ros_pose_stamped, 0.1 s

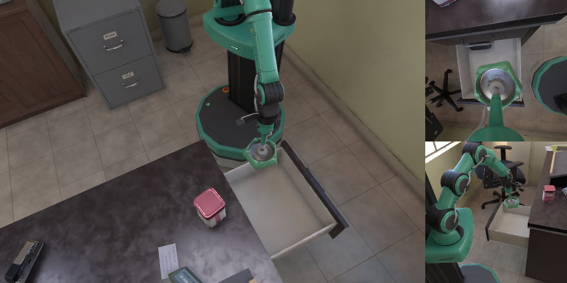R 378 452 767, 17 11 -98, -30 -94 -16, 0. Camera 804 737 1670, -32 -43 -84, -71 70 -8
pose: {position: {x: 0.3775, y: 0.4519, z: 0.7665}, orientation: {x: -0.982, y: 0.160, z: -0.075, w: 0.071}}
gripper: {position: 0.0000}

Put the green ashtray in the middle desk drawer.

pose: {position: {x: 0.3685, y: 0.4685, z: 0.7171}, orientation: {x: -0.983, y: 0.148, z: -0.076, w: 0.077}}
